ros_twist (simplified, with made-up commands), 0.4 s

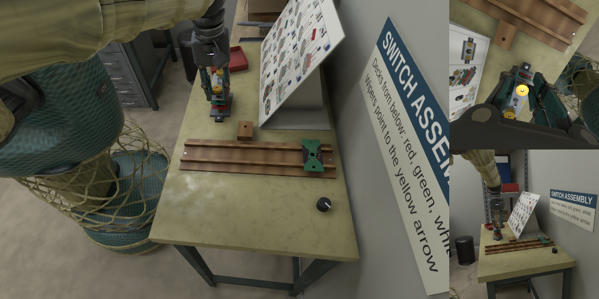R 551 -48 107, 0 -1 -100, -100 -8 1, 29. Camera 643 -550 521, -11 59 -80, 99 7 -8

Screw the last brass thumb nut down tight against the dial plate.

twist: {linear: {x: 0.027, y: 0.018, z: 0.000}, angular: {x: 0.01, y: 0.00, z: 2.04}}
gripper: {position: 0.029}
